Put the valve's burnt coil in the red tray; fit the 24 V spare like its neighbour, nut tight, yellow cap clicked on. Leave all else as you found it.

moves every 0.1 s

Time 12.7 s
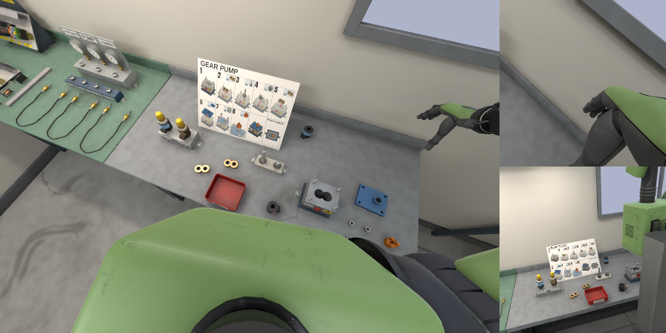C567 R642626334500600500518500598096t515488623i521606624m504606625r487607622e620526262 E511567

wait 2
Ri501500500r500489501
Ri502500500m501500500r500458494
Ri502500500m502500500r502437467
Rm502500500r503449447
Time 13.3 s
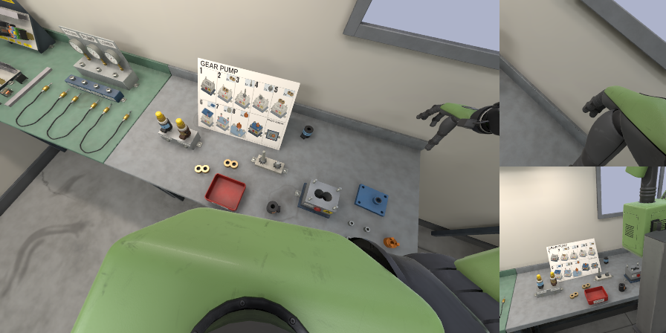C567 R642626334500600500518500598096t515488623i522605624m504606625r487577620e620526262 E511567

Rr502478457
Rr501496479
Rr500499493
Rt500501500i501498501m500499500r500500495
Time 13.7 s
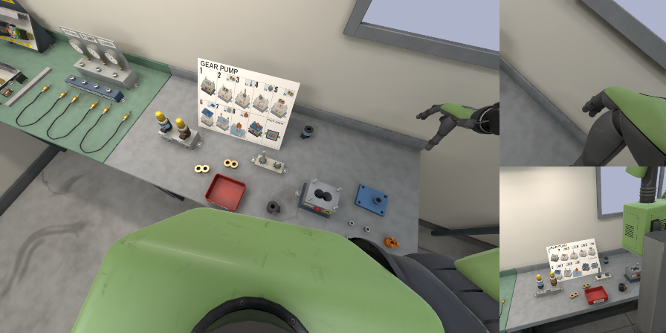C567 R642626334500600500518500598096t515488623i523606624m506606625r490539570e620526262 E511567

R498500497502500500500t500509501i500488501m500491500
R494499493504500500500t500511501i500486501m500488500
R488499488509501500500t500514501i500488500m500488500
R481498484513501501500t500512500i500490499m500488500
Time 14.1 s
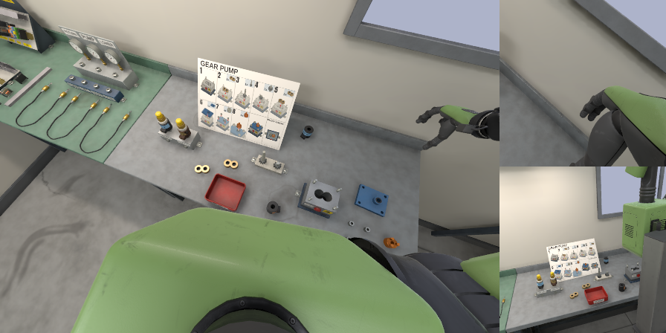C567 R640626332500600506519494598079t515499624i523591626m506595625r490540566e623527255 E511567

R474497482516502501500t500513500i500489500m500488500
R469498484519503500500t500513500i500488500m500488500
R468500487519505500500t500512500i500495500m500488500
R470503490517507500500t500503500i500495500m500495500
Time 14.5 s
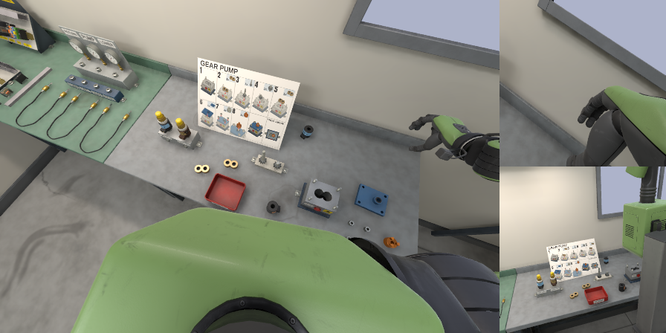C567 R629625327501595530523470593050t515515624i523579625m506580625r490540566e629544230 E511567

R472506494515509500500t500502500i500496500m500495500
R472508497512511499500t500499500i500499500m500499500
R472509500509512499500t501514498i500494499m500492498r500500498
R471509503506513500500t500503500i500499500m500499500r501500500
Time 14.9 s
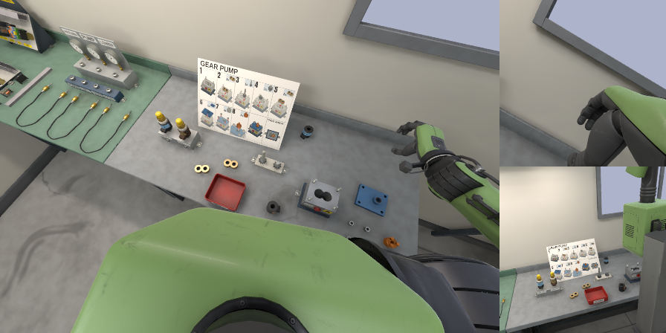C567 R618627326508588546536454582042t515518624i523575625m506575625r490540566e622579213 E511567

R470509505502513501500t501512498i500493499m500494499r500500499
R468509507497513502500t499495501i500502501m500503501r500500501
R467508508492512503500
R467508509488510504500
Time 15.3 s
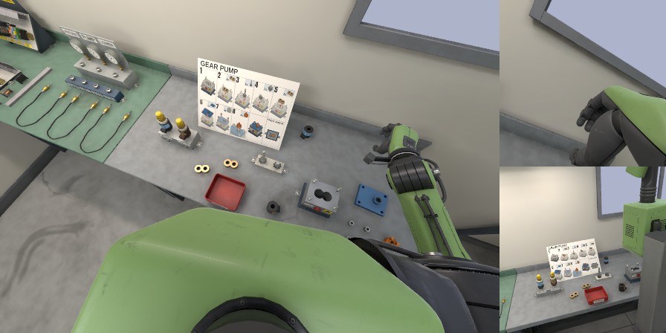C567 R606631328514590542551457574038t515521624i523574626m506574625r490540566e600613217 E511567

R468508509484507505500i500501500
R469509509481504507500
R471509508480502508500
R473508507481499508500
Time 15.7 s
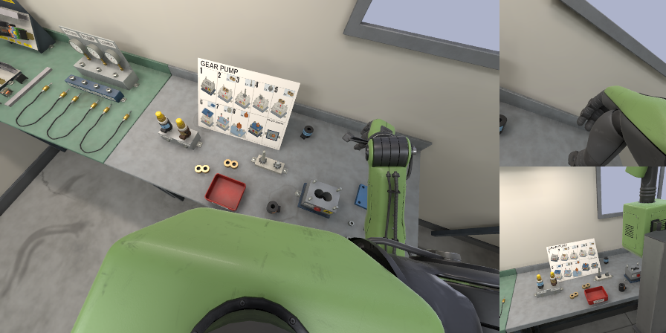C567 R593634331508598518559480578041t515519625i523575626m506575625r490540566e579628238 E511567

R478505506484497506500
R482502504488497505500
R489500502492498503500
R495500500
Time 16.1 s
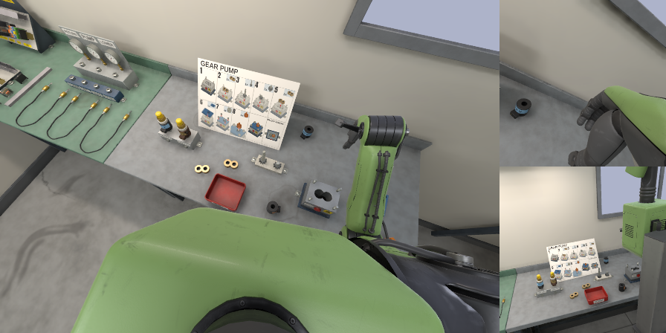C567 R585635332500600501557499582041t515519625i523575626m506575625r490540566e571629250 E511567

R499500500
R500501500500500500500
hold
B500500503
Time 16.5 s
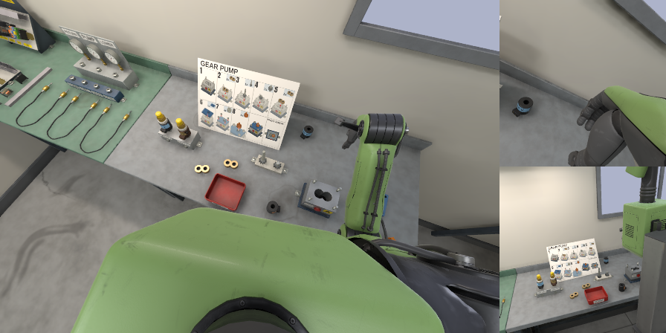C567 R585636332500600500557500582041t515519625i523575626m506575625r490540566e571629251 E511567

B500500509
B500500519
B500500530
R499499501 B500500540
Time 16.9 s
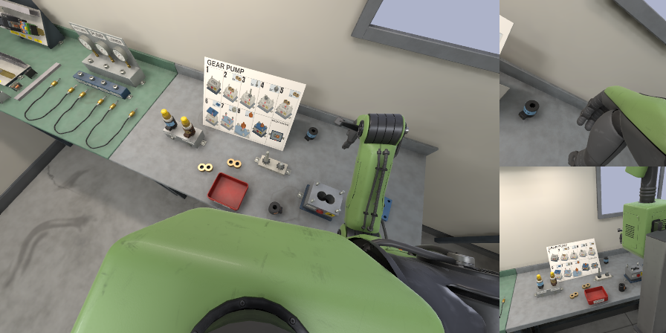C567 R585636332500600500557500582041t515519625i523575626m506575625r490540566e570629251 E511567

B500500549
B500500557
R499500500500500500500 B500500564
B500500571
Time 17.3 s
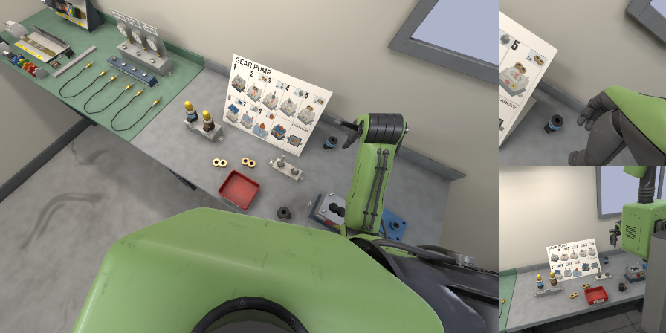C567 R585635332500600500557500582041t515519625i523575626m506575625r490540566e570629251 E511567

B500500576
R499500501 B500500581
B500500584
B500500586
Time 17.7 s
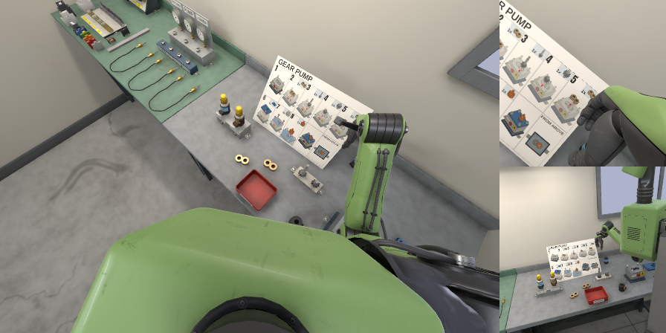C567 R584635332500600500557500582041t515519625i523575626m506575625r490540566e570629251 E511567

B500500587
B500500587
B500500585
B500500583
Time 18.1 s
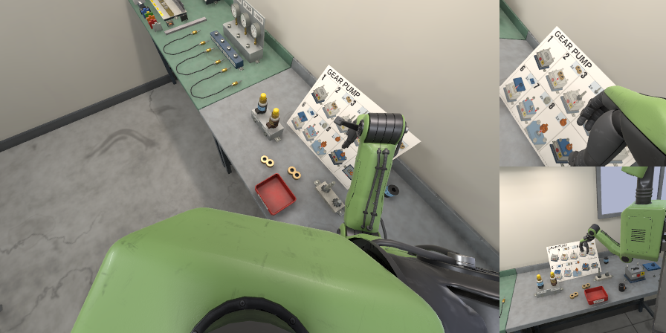C567 R585635332500600500557500582041t515519625i523575626m506575625r490540566e570629251 E511567

B500500579
B500500574
B500500567
R500500499 B500500560
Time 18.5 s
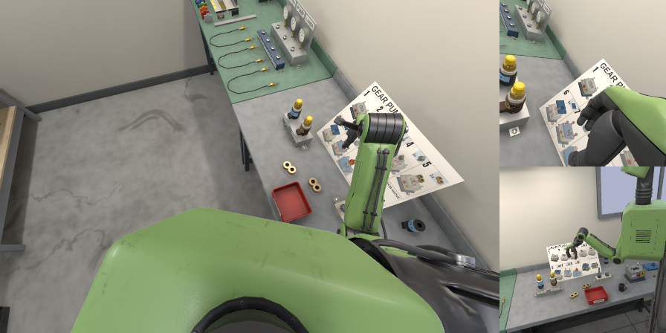C567 R585635332500600500557500582041t515519625i523575626m506575625r490540566e570629253 E511567

B500500553
B500500544
B500500535
B500500525
